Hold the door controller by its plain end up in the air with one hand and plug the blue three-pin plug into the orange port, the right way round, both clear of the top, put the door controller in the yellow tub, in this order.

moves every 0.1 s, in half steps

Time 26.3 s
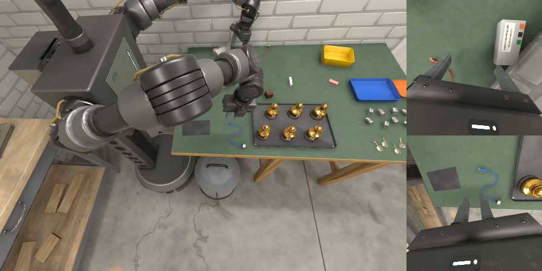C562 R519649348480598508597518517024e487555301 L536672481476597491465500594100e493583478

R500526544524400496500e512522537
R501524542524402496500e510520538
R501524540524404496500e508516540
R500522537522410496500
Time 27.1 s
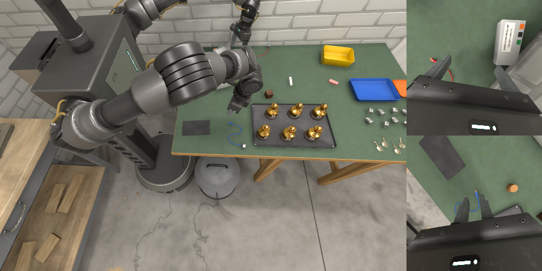C562 R519657361476597509536501593024e489559315 L536673481476597491465500594100e493583478

R500500500
hold
hold
L490496499501518502500
L480492498503540503500
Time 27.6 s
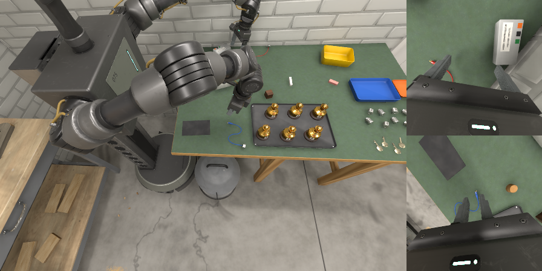C562 R519657361476597509536500593024e489559315 L535672481475596493472499596100e493583478

L468484497505562505500
L459482499506576510510
L453482505507584512500
L455486512504586514500
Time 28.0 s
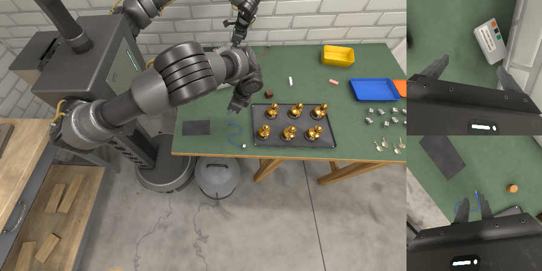C562 R519657361476597509536500593024e489559315 L527669482470595512523495597110e492576476

L456492523504584514500
L460498532504582514500
L462500537504576514500
L466502538504568514500
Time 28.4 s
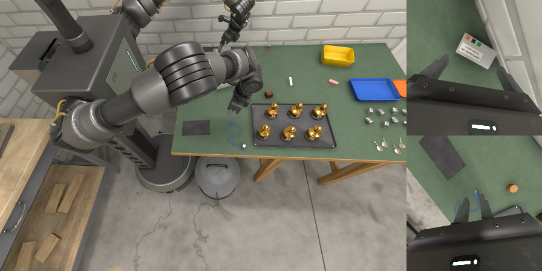C562 R519657361476597509536500593024e489559315 L519669488473591530570497571110e489571479

L475502530505552512500
L481502522506538510500
L491500510502520507500
L497500503501508502500
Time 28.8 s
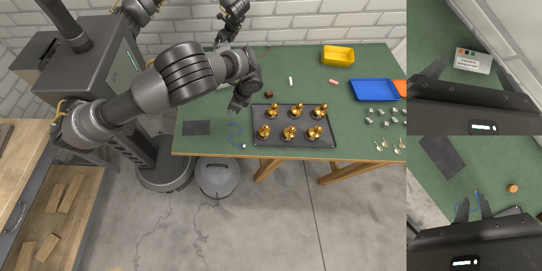C562 R519657361476597509536500593024e489559315 L516669492476589538585501553110e487571482

hold
hold
hold
L498514499
L498530499
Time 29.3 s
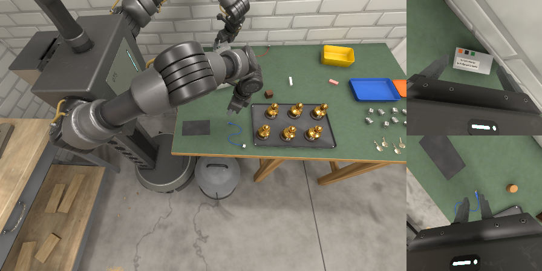C562 R519657361476597509536500593024e489559315 L516671492476589539585500553110e487571482

L498546499
L500548500
L500540500
L501528498
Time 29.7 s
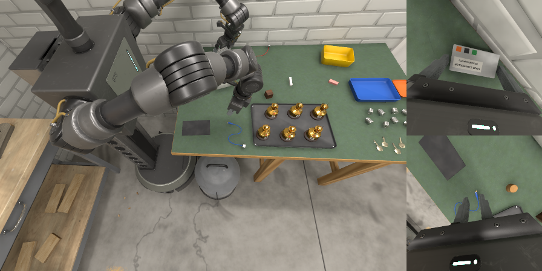C562 R519657361476597509536500593024e489559315 L516679492476589539585500553110e489577482

L501514498
hold
hold
L500498500500500500478
hold
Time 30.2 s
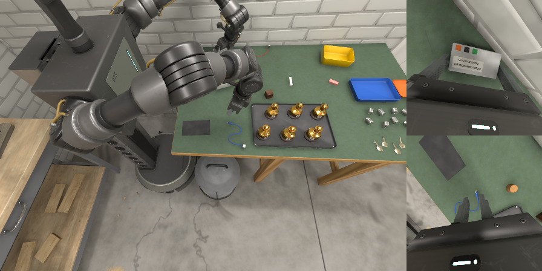C562 R519657361476597509536500593024e489559315 L516680492476589539585500553110e490579482

hold
L498500499
hold
hold
L501498498
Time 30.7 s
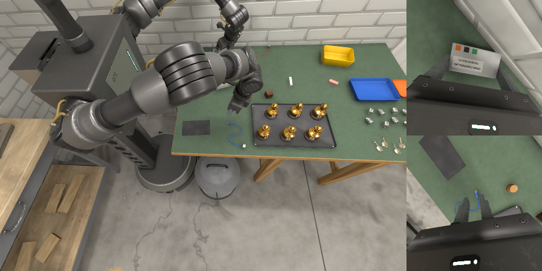C562 R519657361476597509536500593024e489559315 L516680492476589539585500553099e490579482

L504492485500504500500
L511484470500510500500
L517484449500518500500
L521488433500524500500
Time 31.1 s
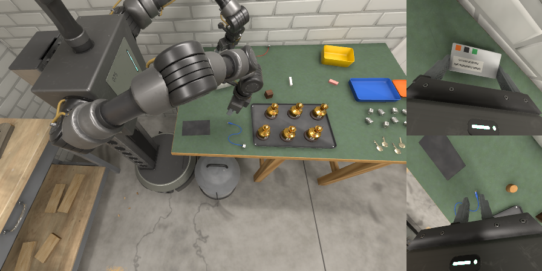C562 R519657361476597509536501593024e489559315 L518678485479589540589500546099e491577479

L523494425500526500500
L525498426500526500500
L521502433500524500500
L518504443500520500500
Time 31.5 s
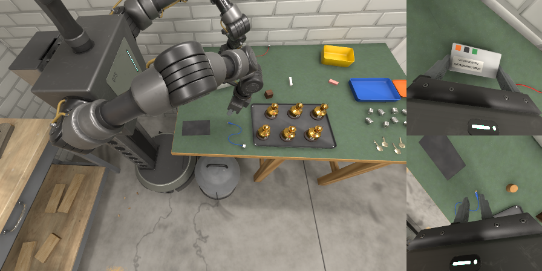C562 R519657361476597509536500593024e489559315 L523678471486589543595500530099e495576469

L510510463500512500500
L505514483500506500500
L502512494
hold
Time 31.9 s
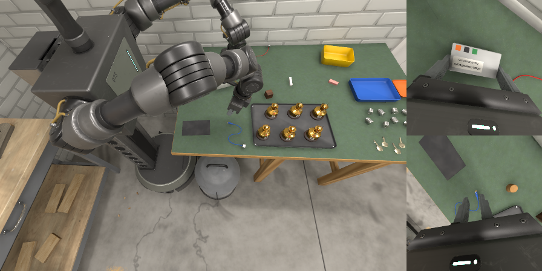C562 R519657361476597509536500593024e489559315 L524680468488589544597500526099e497578465

L500500500
hold
hold
L500500500500500500511
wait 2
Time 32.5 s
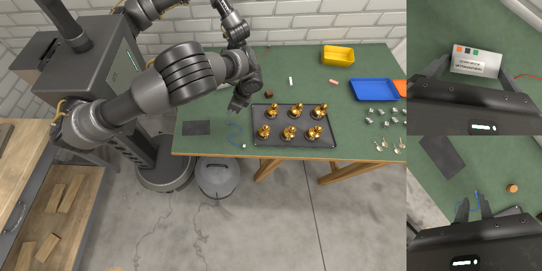C562 R519657361476597509536500593024e489559315 L524680468488589544597500526110e497578465

hold
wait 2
L498488499
L499466502e492470500
L501450502497488495500
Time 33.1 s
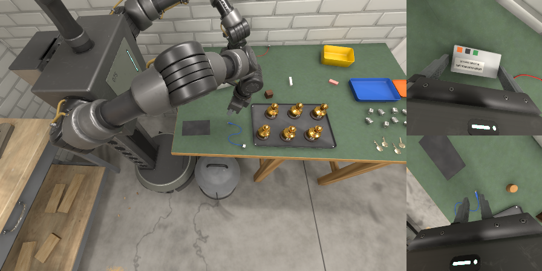C562 R519657361476597509536500593024e489559315 L524678468488589544597500526110e496576465

L505448504493466488500
L509462505489440480500
L514482508486422477500
L516496509485412479500
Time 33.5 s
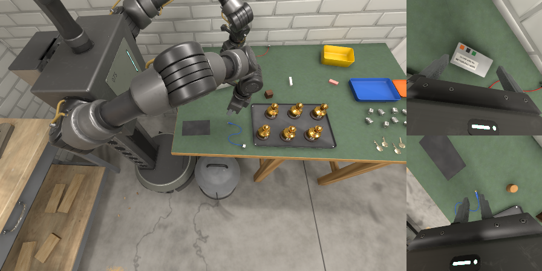C562 R519657361476597509536500593024e489559315 L525670468485593533582493557110e492572472

L516502509484408483500
L516502509487408488500e488520534
L514500508488406492500
L515500506488408497490
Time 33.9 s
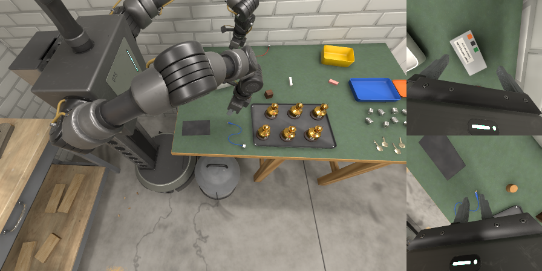C562 R519657361476597509536500593024e489559315 L529670470479597512531495595110e490577479

L515502506492416500500
L513502506493430502500
L509500505495446505500e502510501
L505498504496464505500e502496494
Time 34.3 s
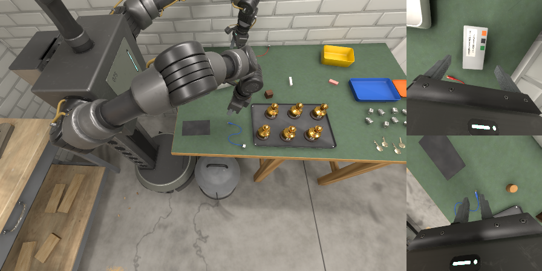C562 R519657361476597509536500593024e489559315 L531671471476597496481500598100e490582482

L502498501
L501500498500496500500
hold
hold
